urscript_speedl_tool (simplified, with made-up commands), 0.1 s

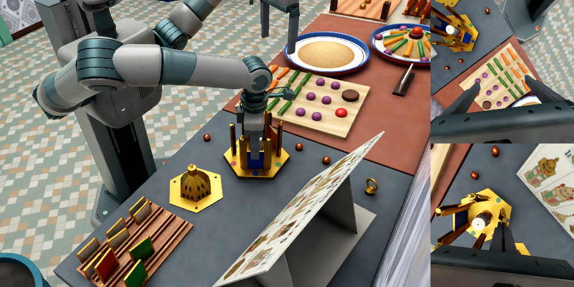R 55 719 742, 0 100 1, -11 1 -99, 3. L 155 552 1078, 0 100 0, -48 0 88, 128. Base. Camera 794, -5 67 74, 100 8 0

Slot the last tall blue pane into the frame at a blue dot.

right: speedl(in_tool([-0.002, -0.002, -0.001, 0.00, 0.00, 0.00]), a=5)
right: rq_move(227)
left: speedl(in_tool([0.000, 0.000, 0.000, 0.00, 0.00, 0.00]), a=5)
left: rq_move(0)
set_base([0.000, 0.000, 0.00])
